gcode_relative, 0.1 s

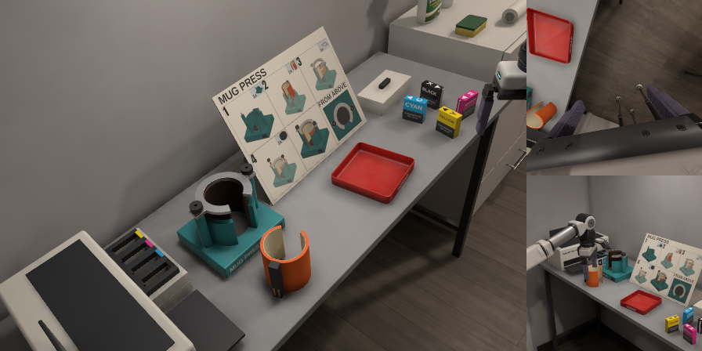R 613 -177 285, 4 1 -100, -47 -88 -3, 110. Base. Camera 133 429 816, 72 -20 -66, -36 -93 -12

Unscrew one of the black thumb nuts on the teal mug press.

G91 G1 X0.0 Y-0.2 Z0.0
